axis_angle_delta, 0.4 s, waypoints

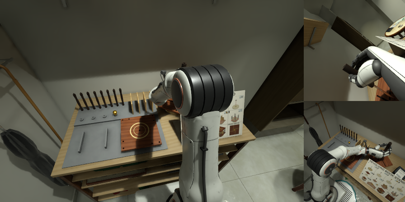R 720 -205 1151, 94 -34 0, -34 -94 0, 22, tips 22 45 176, 33 88 178, 8 88 177, -14 61 79, -31 60 72. Base. Camera 23 140 1568, 72 -14 -67, -19 -98 0

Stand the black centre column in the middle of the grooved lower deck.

position: 0.0 -0.1 -6.8; gripper: 0.8; thumb: 0.1 2.1 -0.6; index: -0.1 -1.3 -0.4; middle: 0.0 -1.1 -0.4; ring: 0.0 0.0 -0.1; little: 0.1 0.0 0.0
base: 0.0 0.0 0.0
